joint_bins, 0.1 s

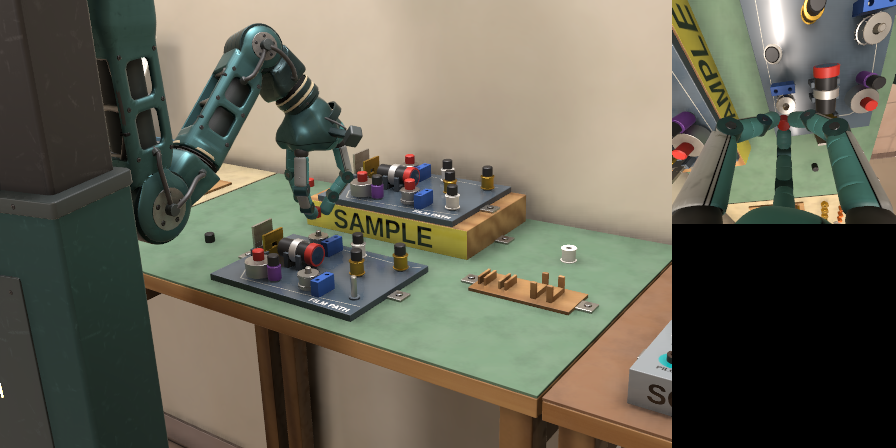R joints 12 -5 138 -25 -99 -151, 340 -99 76, 0 0 -100, -61 79 0, 12, tips 0 -14 152, 12 7 152, -12 7 152. Torso joints 665. Base. Camera -693 -660 480, 84 43 -35, 44 -90 -6

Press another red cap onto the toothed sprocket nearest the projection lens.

129 126 126 129 131 129 0 128 128 128 128 128 128 128 128 128 128 128 128 128
